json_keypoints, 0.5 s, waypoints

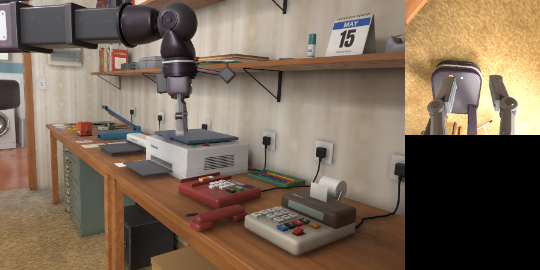R 733 -105 310, 7 1 -100, 13 -99 0, 35. Camera 886 -698 392, -18 97 -15, 98 19 3
{"arm": {"points": [725.0, -105.9, 430.1, 729.2, -77.9, 310.3, 736.6, -132.3, 310.4]}}

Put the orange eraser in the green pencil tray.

{"arm": {"points": [707.1, 85.7, 431.0, 720.1, 117.7, 313.6, 739.1, 73.4, 313.5]}}
